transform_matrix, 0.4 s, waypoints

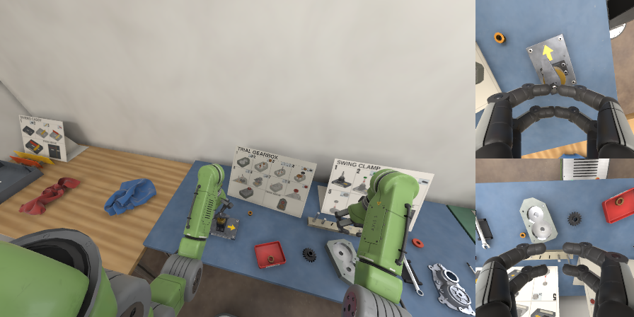R 485 -307 230, 0 0 -100, 0 100 0, 22, tips 18 -19 131, 18 19 130, -18 19 130, -18 -19 131. L 490 212 126, 0 0 -100, -93 36 0, 8, tips 18 11 130, 18 -13 130, -18 -6 129, -18 6 129. Base. Camera 114 20 835, 72 18 -67, 24 -97 0
right matrix: -1.000 0.000 -0.002 0.485 0.000 1.000 0.000 -0.307 0.002 0.000 -1.000 0.230; gripper: 0.022; thumb: 0.018 -0.019 0.131; index: 0.018 0.019 0.130; middle: -0.018 0.019 0.130; ring: -0.018 -0.019 0.131
left matrix: -0.362 -0.932 0.000 0.490 -0.932 0.362 -0.003 0.212 0.003 -0.001 -1.000 0.126; gripper: 0.008; thumb: 0.018 0.011 0.130; index: 0.018 -0.013 0.130; middle: -0.018 -0.006 0.129; ring: -0.018 0.006 0.129
base: 0.000 0.000 0.000

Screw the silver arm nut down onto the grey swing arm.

right matrix: -1.000 0.000 -0.002 0.486 0.000 1.000 0.000 -0.307 0.002 0.000 -1.000 0.230; thumb: 0.018 -0.020 0.131; ring: -0.018 -0.019 0.130
left matrix: -0.961 -0.276 0.005 0.501 -0.276 0.961 -0.002 0.200 -0.004 -0.004 -1.000 0.126; gripper: 0.000; thumb: 0.018 0.006 0.128; index: 0.018 -0.004 0.127; middle: -0.018 -0.001 0.127; ring: -0.018 0.000 0.127
